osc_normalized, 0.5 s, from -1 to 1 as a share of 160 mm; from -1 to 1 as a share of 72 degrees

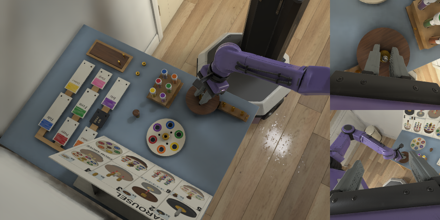R 356 -66 583, 24 75 -61, 83 -49 -27, 94. L 454 137 49, 41 -10 -91, -24 -97 0, 23. Camera 775 455 1137, -17 -31 -93, -75 66 -9

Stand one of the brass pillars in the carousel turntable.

[0.000, 0.000, 0.000, 0.000, 0.000, 0.000, -1.00, 0.001, -0.002, 0.016, 0.000, -0.002, 0.000, 0.26]
